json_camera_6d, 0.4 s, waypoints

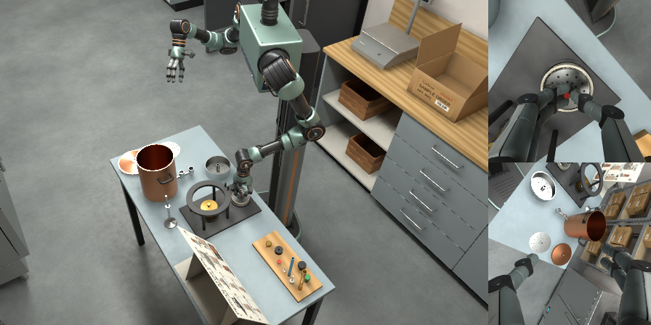R -315 -386 1938, -11 97 20, -24 17 -96, 95, tips 0 -57 145, 12 56 146, -12 55 146. L -11 150 1962, -5 70 71, 95 24 -18, 0, tips 0 9 145, 12 -8 146, -12 -8 147. Base. Camera 2363, 3 -69 -73
{"right": {"position": [-0.315, -0.386, 1.938], "rotation": [0.964, 0.153, -0.215, -0.241, 0.173, -0.955], "gripper": 0.095, "thumb": [0.000, -0.057, 0.145], "index": [0.012, 0.056, 0.146], "middle": [-0.012, 0.055, 0.146]}, "left": {"position": [-0.011, 0.150, 1.962], "rotation": [0.299, -0.672, 0.678, 0.953, 0.244, -0.178], "gripper": 0.000, "thumb": [0.000, 0.009, 0.145], "index": [0.012, -0.008, 0.146], "middle": [-0.012, -0.008, 0.147]}, "base": [0.000, 0.000, 0.000]}

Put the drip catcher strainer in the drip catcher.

{"right": {"position": [-0.315, -0.386, 1.938], "rotation": [0.965, 0.158, -0.209, -0.236, 0.178, -0.955], "gripper": 0.096, "thumb": [0.000, -0.057, 0.145], "index": [0.012, 0.056, 0.146], "middle": [-0.012, 0.056, 0.146]}, "left": {"position": [-0.013, 0.149, 1.962], "rotation": [0.299, -0.672, 0.678, 0.953, 0.244, -0.178], "gripper": 0.017, "thumb": [0.000, 0.019, 0.145], "index": [0.012, -0.018, 0.146], "middle": [-0.012, -0.018, 0.147]}, "base": [0.000, 0.000, -0.001]}
